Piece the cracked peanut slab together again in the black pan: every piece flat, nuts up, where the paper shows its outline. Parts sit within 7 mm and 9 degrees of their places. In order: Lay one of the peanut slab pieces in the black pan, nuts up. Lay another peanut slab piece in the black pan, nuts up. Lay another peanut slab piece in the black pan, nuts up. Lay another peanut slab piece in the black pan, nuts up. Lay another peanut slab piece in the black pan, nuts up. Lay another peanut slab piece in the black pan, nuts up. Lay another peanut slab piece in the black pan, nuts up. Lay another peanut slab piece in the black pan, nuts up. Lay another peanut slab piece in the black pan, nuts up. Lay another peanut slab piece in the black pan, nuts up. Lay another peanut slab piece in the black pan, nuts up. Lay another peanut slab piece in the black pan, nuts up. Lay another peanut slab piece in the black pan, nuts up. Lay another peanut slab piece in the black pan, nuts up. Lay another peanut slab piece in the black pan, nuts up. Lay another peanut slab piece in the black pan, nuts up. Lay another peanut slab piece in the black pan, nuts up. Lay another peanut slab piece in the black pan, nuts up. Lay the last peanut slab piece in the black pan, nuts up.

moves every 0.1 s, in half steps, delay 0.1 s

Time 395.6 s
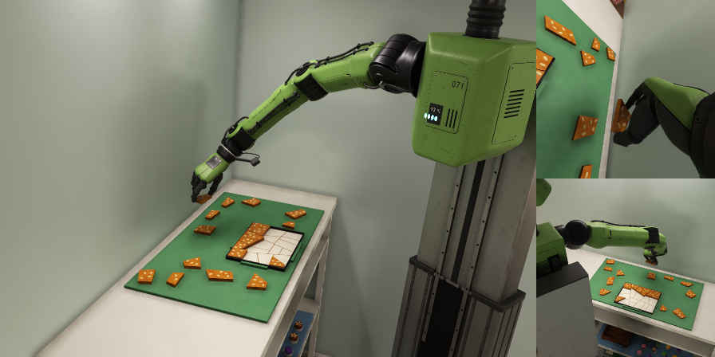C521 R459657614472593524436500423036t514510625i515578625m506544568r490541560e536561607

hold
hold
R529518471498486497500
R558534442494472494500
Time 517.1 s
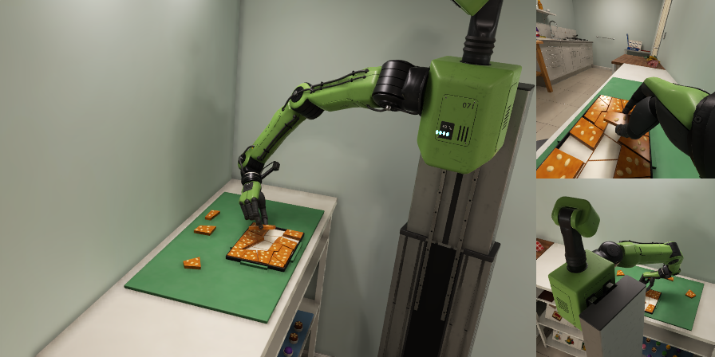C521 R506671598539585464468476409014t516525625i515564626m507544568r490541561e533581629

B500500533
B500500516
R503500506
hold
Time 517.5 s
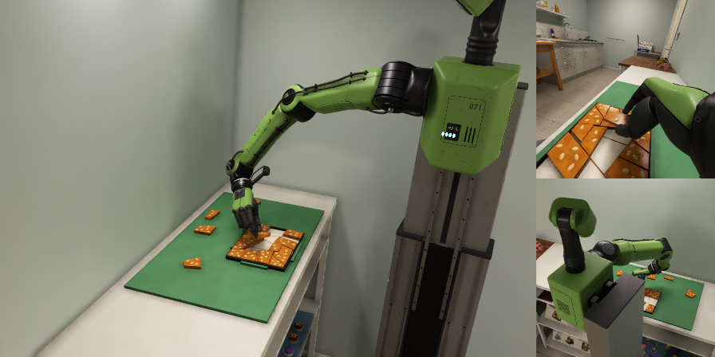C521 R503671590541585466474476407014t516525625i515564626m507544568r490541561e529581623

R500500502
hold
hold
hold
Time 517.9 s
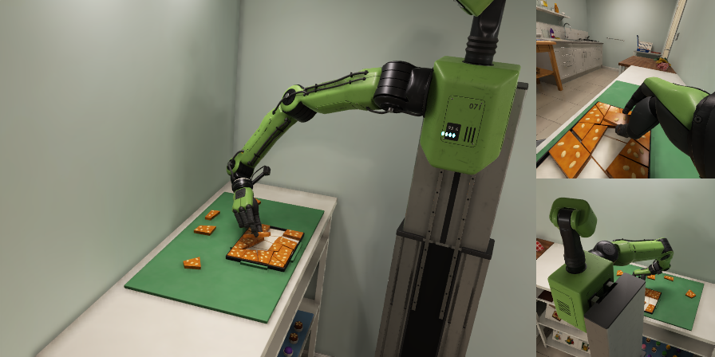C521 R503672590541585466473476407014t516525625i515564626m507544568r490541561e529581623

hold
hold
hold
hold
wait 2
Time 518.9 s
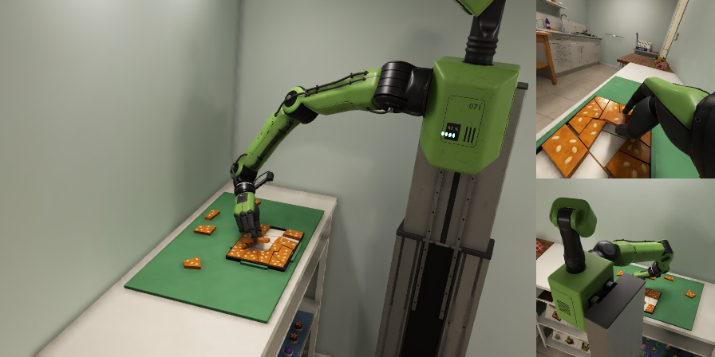C521 R504678590532589468474475407014t516525625i515564626m507544568r490541561e531583625

R502524500506502513500
R500518500503500510500
R500510498503500506500
hold
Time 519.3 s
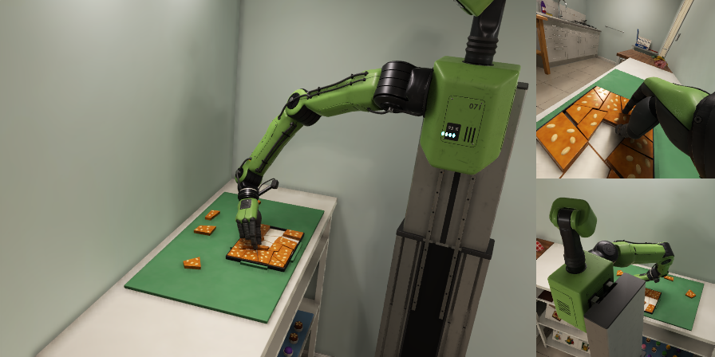C521 R504682590525592470475477406014t516525625i515564626m507544568r490541561e533584625

R500502500
hold
Rt500505499i500495498
Rt500501500i500498500
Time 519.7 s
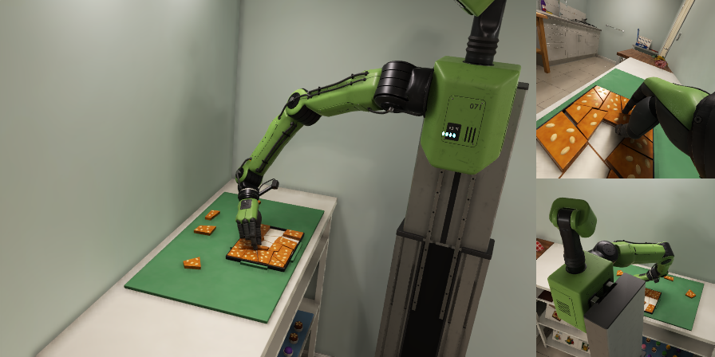C521 R504682590525592471475477406014t516525625i515564626m507544568r490541561e533584625

R500500500t500499500i500501500
Rt500497500i500502500
R500496500498500498500t500496500i500503500
R497478496494498489500t500494500i500504500
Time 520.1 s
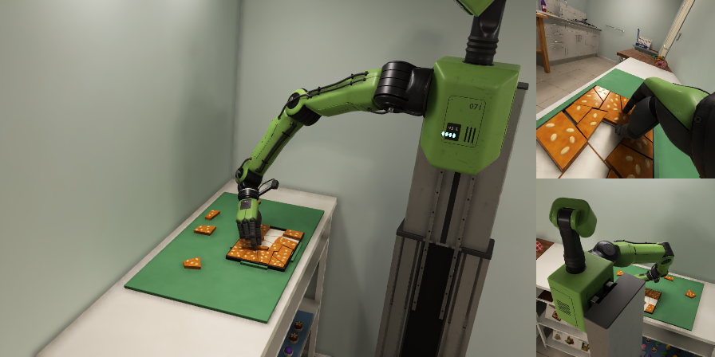C521 R504682590525592470475476406017t516523625i515567626m507544568r490541561e533584625

R495458491493496481500t499495500i500507500m500500502r500499502
R489454477495494479500t499499500i500505499m500499503r500499504
R485460468495496482500t499501500i500502499m500499504r500499504
R490476475497498490500m500500504r500500503
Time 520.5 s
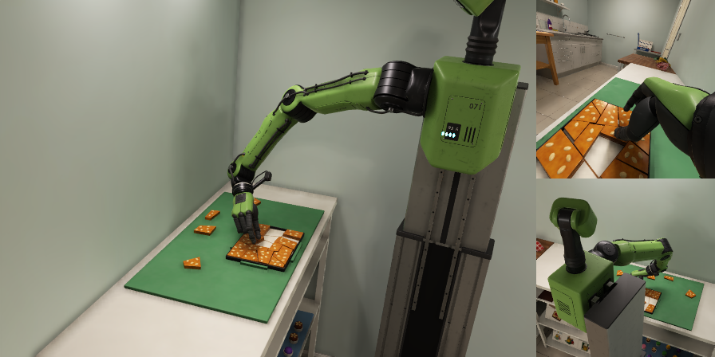C521 R502674586537587468475476406024t516519625i515573626m507543570r490540563e529581623

Rr500500502
Rt500501500
hold
hold
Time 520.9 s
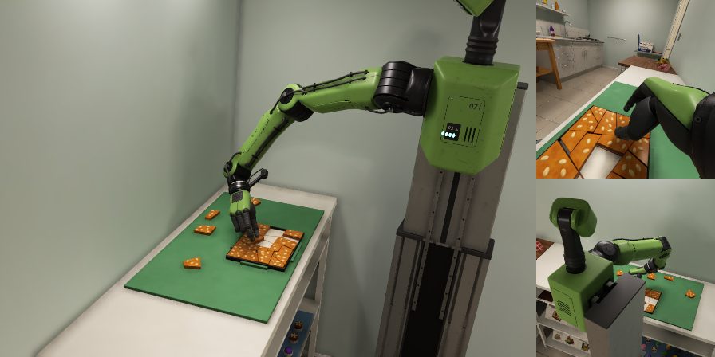C521 R502672584540586467475476406022t515521625i515573625m507543574r490540566e527580622

hold
hold
Rm500500501
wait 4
R500498498500500500500
hold
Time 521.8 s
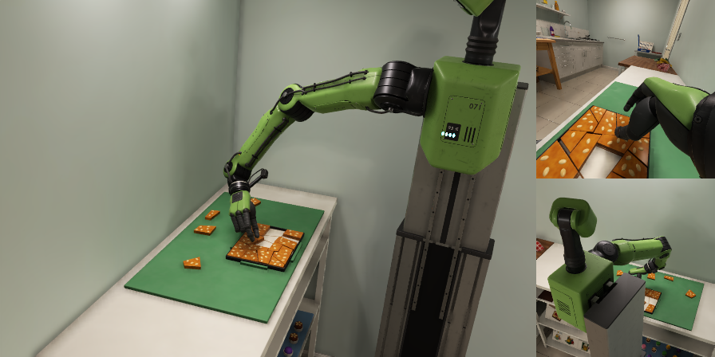C521 R501672584540586467475476406022t515521625i515573625m507543574r490540566e527580622

hold
R502500500
hold
B500500499
B500500492
B500500479
B500500464
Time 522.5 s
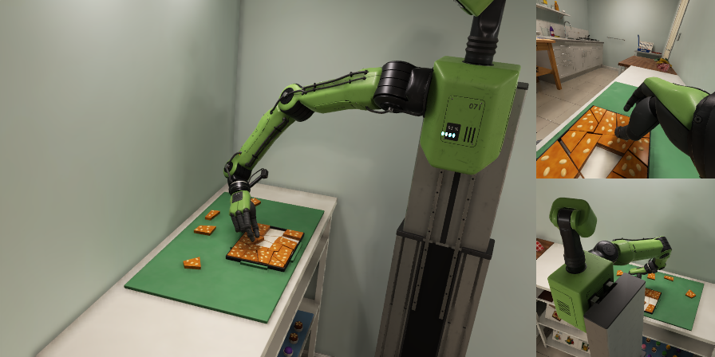C521 R502672586539586466473476407022t515521625i515573625m507543574r490540566e529580625

B500500451
R501500504 B500500440
B500500433
B500500429
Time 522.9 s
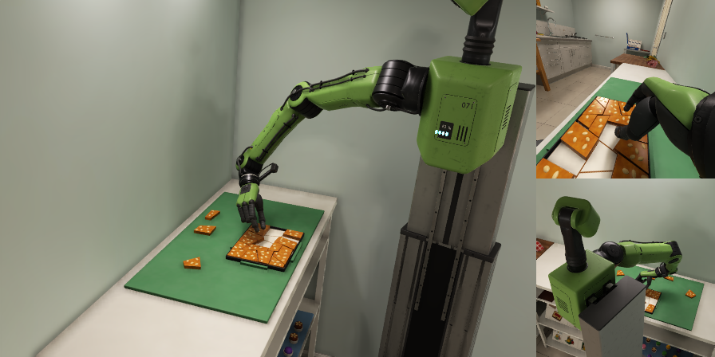C521 R507672606534586461459476412022t515521625i515573625m507543574r490540566e541580641

B500500428
B500500431
B500500437
B500500447
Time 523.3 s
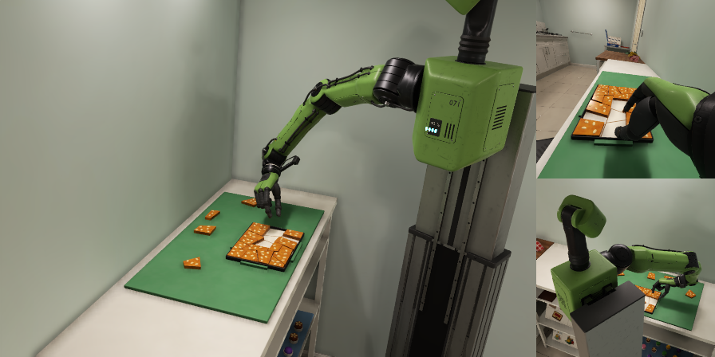C521 R520672630524586454441476423022t515521625i515573625m507543574r490540566e560580657

B500500459
B500500472
B500500487
R498498497
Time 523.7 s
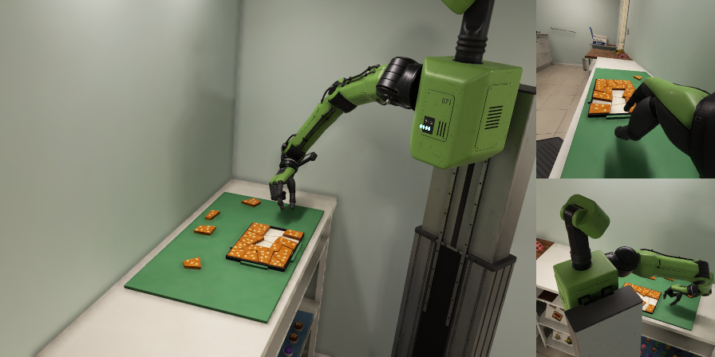C521 R529672642519586452433475430022t515521625i515573625m507543574r490540566e569580663

hold
hold
R502500499
hold
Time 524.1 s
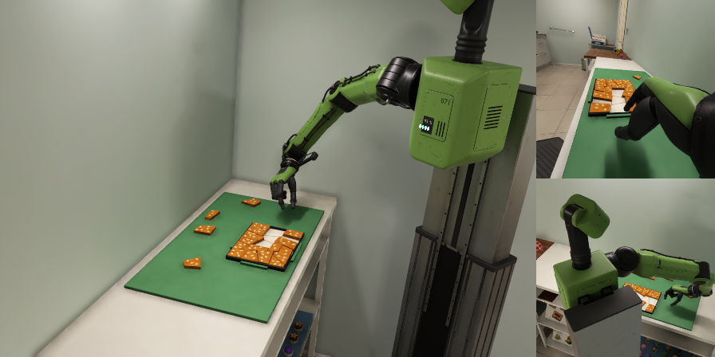C521 R528672642519586452433476430022t515521625i515573625m507543574r490540566e569580663

hold
hold
R475502526513500508500t500493500i500507500
R449502556528500514500t500486500i500514500
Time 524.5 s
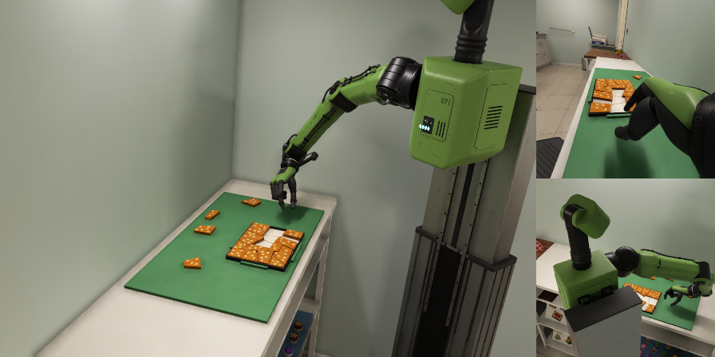C521 R526672644517588455434477429024t515520625i515574625m507543574r490540566e568580663

R439502566532500516500
R442502563533500518500
R447502562532500519500
R450502560532502519500
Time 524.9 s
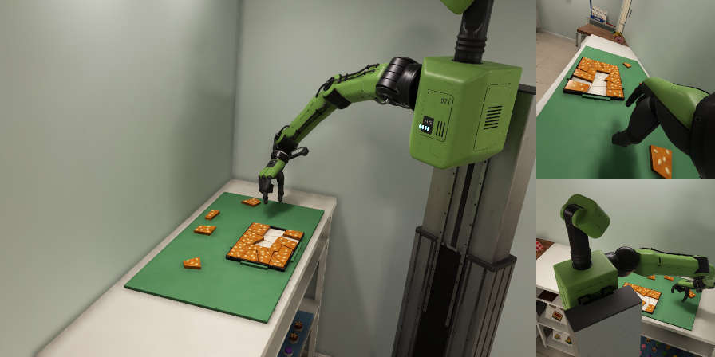C521 R513673659506597477436486424042t515507625i515586625m507543574r490540566e562577662

R452504559532504519500
R452504556532504519500
R455504556532504519500
R461504552529504518500
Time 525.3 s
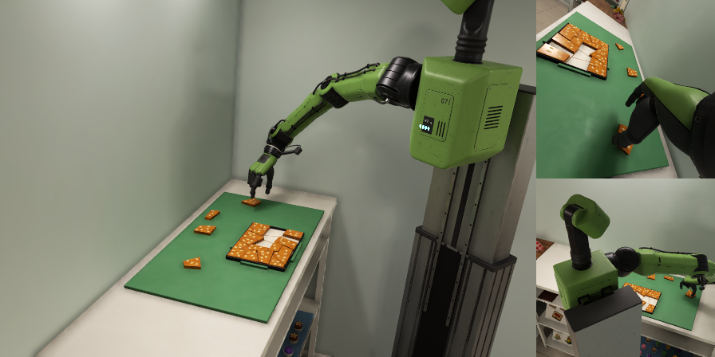C521 R503674672492600500436495424043t515507625i515586625m507543574r490540566e560577661

R476502531518502511500
R493502510
hold
hold
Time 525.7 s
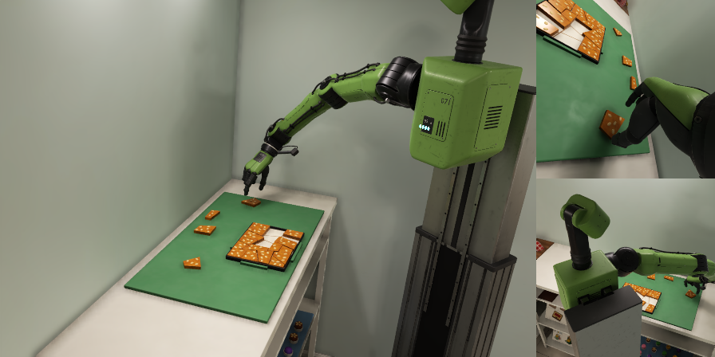C521 R499674677487599508435498424043t515507625i515586625m507543574r490540566e560578661

hold
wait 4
R500526497509502508500
R502552496515504516500t500503500i500497500
R502552496515506516500t500504500i500495500m500500499r500500499
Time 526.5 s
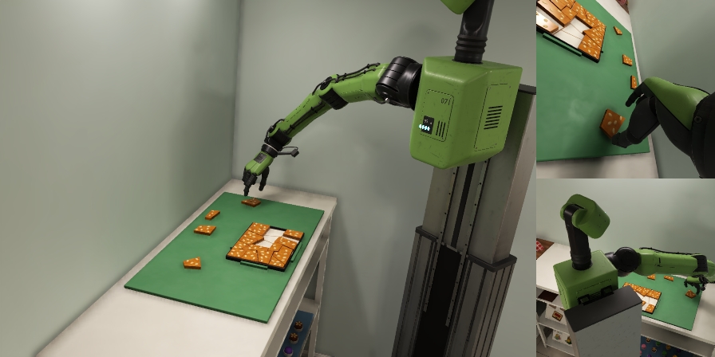C521 R499678676483598513434499425043t515507625i515586625m507543574r490540566e563581661

R502538499511504512500t500502500i500498500m500501500r500500501
R500520497t500503500i500496500m500500499r500500499
R499506498502500503500t499500500i500501500m499500500r500500501
hold
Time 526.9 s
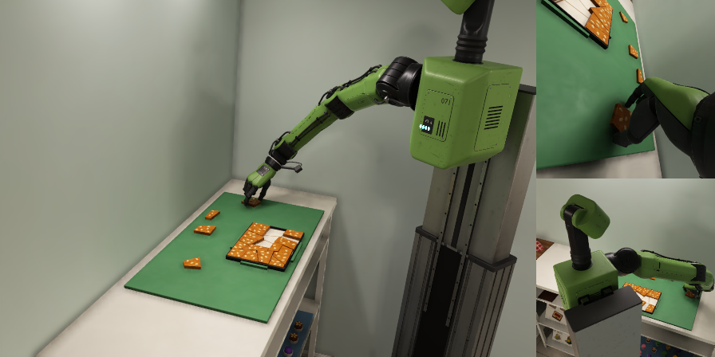C521 R499684676477595520433499426039t515509625i515582625m507543574r490540566e566586660

Rt500503500i500496500m500500501
Rt500504500
hold
Rt500505500i500495500
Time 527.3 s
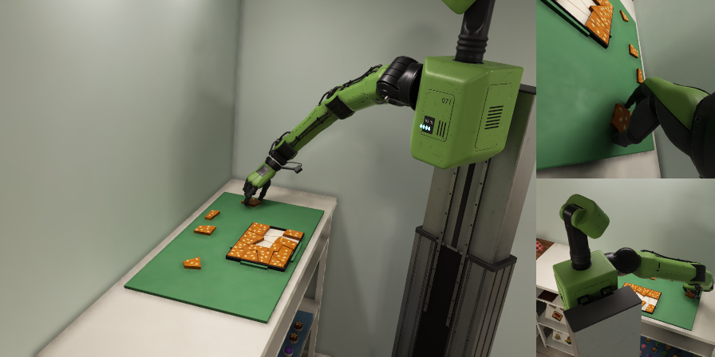C521 R499684676476595520432499426037t515509625i515579625m506543575r490540567e566585660

R500502500i500495500
Ri500495500
Ri500495500
Rt500503500i500498500r500500499
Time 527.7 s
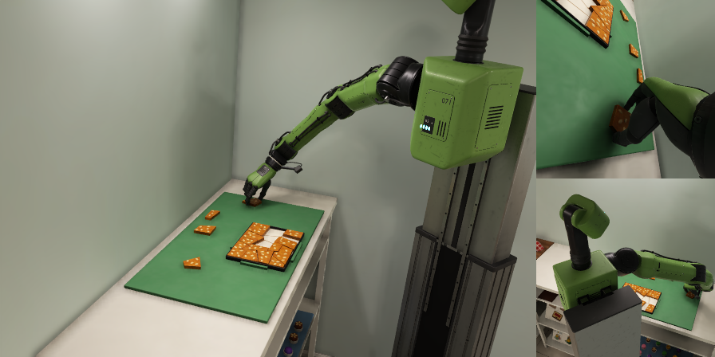C521 R499684676477595520433499426034t515510625i515574626m506543575r490540566e566585660

Rt500506500i500496499m500500497r500500497
hold
R500500500497500500500t499507499i500496499m500500497r500500497
R498482501492498493500m500500497r500500497
R497462502486496488500t500507500m500500497
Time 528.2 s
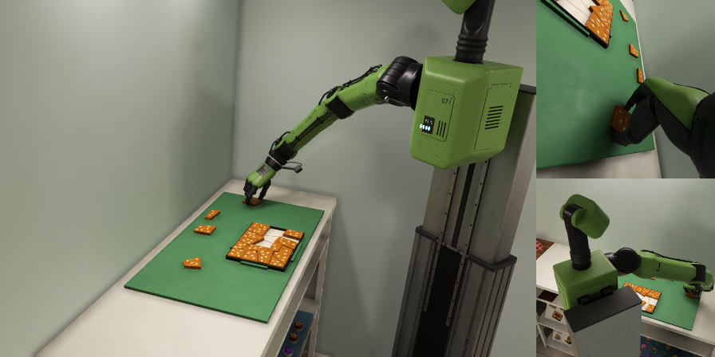C521 R499683676478596518433499426032t515511624i515573625m506543571r490540562e565584660

R497450502485494486500i501495500m500500497r500501498
R500452500486496485500t501505500
R500470500493498490500
R500488500
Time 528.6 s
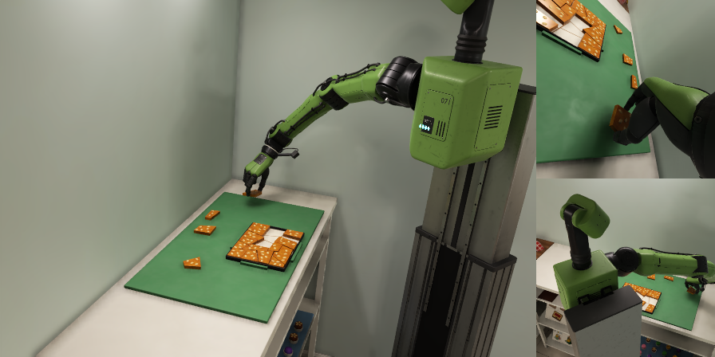C521 R499674676487599509435498424032t515512624i516573626m506543568r490541561e560578661

hold
hold
R489500458498494497500
R479500418495488494500
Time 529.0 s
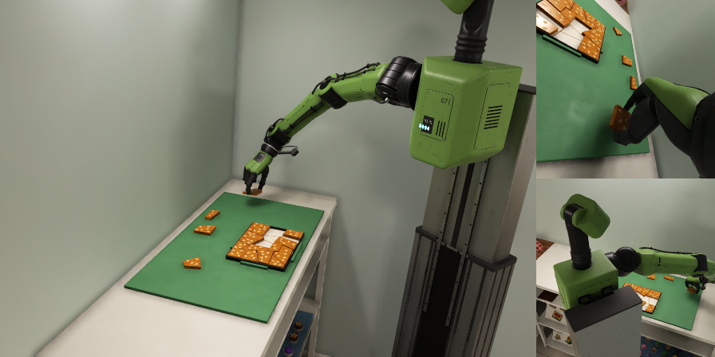C521 R498674673488599508436498423032t515512624i516573626m506543568r490541560e559576661

R475500404495486494500
R479500403496486495500
R484500402496488495500
R490498400498488497500
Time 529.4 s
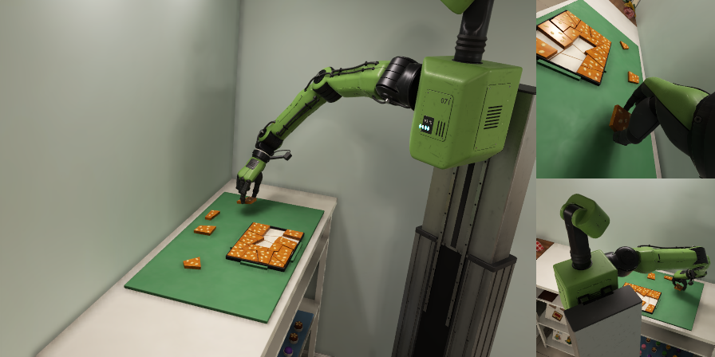C521 R494674652491600504444499417032t515512624i516573626m506543568r490541560e553571660

R495498401499488498500
R500500400497490500500
R505500401498492501500
R514500402501494504500
